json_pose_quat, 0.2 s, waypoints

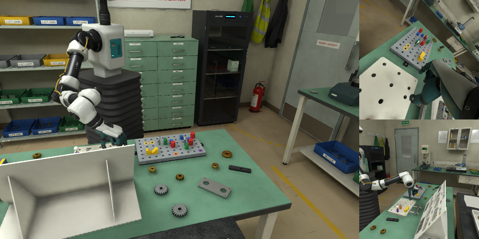R 507 -419 81, 0 0 -100, 63 77 0, 44, tips 15 6 124, 15 88 126, 6 43 74, -10 40 66, -22 39 59. Base. Camera 1183 -925 624, -51 74 -45, 82 58 3
{"arm": {"position": [0.507, -0.419, 0.081], "rotation": [0.002, 0.337, 0.941, -0.001], "gripper": 0.044, "thumb": [0.015, 0.006, 0.124], "index": [0.015, 0.088, 0.126], "middle": [0.006, 0.043, 0.074], "ring": [-0.010, 0.040, 0.066], "little": [-0.022, 0.039, 0.059]}, "base": [0.000, 0.000, 0.000]}

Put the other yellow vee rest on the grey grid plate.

{"arm": {"position": [0.474, -0.464, 0.081], "rotation": [0.001, 0.337, 0.941, 0.000], "thumb": [0.015, 0.007, 0.124], "little": [-0.022, 0.039, 0.060]}}
